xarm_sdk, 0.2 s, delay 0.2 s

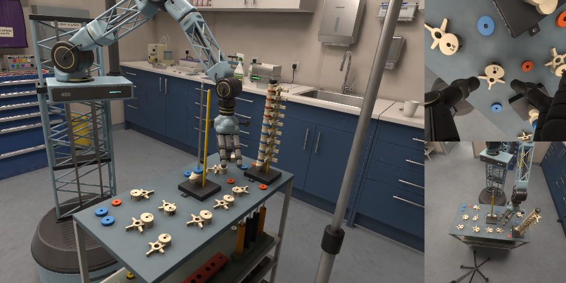R 628 469 78, 3 -2 -100, 95 -31 3, 58, tips 0 -42 165, 30 125 157, 0 40 168, -30 125 157. Camera 1521 -140 557, -79 49 -36, 50 86 6
arm.set_servo_cartesian([627.9, 469.2, 77.8, 178.1, 0.6, 71.8])
arm.set_gripper_position(323)
arm.move_thumb(0.0, -41.5, 165.5)
arm.move_index(30.3, 124.5, 157.2)
arm.move_middle(0.0, 39.7, 167.6)
arm.move_ring(-30.3, 124.6, 156.8)

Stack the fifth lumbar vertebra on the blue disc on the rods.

arm.set_servo_cartesian([628.2, 469.3, 58.9, 178.2, 0.0, 69.4])
arm.set_gripper_position(327)
arm.move_thumb(0.0, -41.9, 165.7)
arm.move_index(30.3, 124.4, 157.3)
arm.move_middle(0.0, 39.9, 167.6)
arm.move_ring(-30.3, 125.4, 156.5)
